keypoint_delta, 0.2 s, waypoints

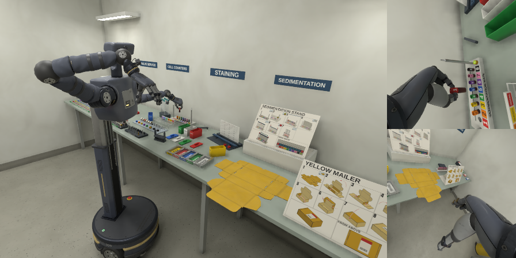R -210 245 1000, 0 100 0, 97 0 -25, 96, tips 15 -12 123, 21 106 124, 4 106 125, -13 107 122, -28 104 102. L -130 596 2144, 8 83 55, -99 1 14, 3, tips 15 -35 124, 16 -60 125, 6 -45 63, -10 -43 56, -22 -42 51. Base. Camera 777, 1 36 93, 100 -2 0

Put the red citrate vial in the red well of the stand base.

R500500500t500500500 L494513544483498500475498507t501490497i502510496m500500500r500500500l500500500 B500500500
